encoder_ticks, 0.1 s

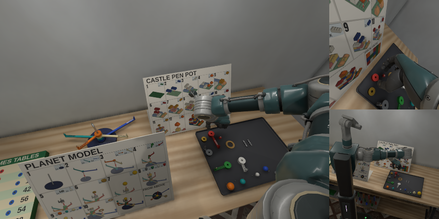R joints 79 70 -114 109 47 -87 141, 411 -413 84, -1 0 -100, 1 -100 0, 35, tips 14 22 124, 24 72 125, 7 72 126, -10 40 66, -22 39 59. Torso joints 745. Base. Head -24 50. Camera 123 -37 702, 59 -26 -77, -41 -91 0
2946,2850,745,3286,2588,1063,3652,35,14,22,124,24,72,125,7,72,126,-10,40,66,-22,39,59,745,0,0,2048,1775,2616

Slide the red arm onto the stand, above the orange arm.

2916,2831,745,3249,2591,1079,3679,34,15,22,124,24,72,125,7,72,126,-10,40,66,-22,39,59,745,0,0,2048,1775,2616
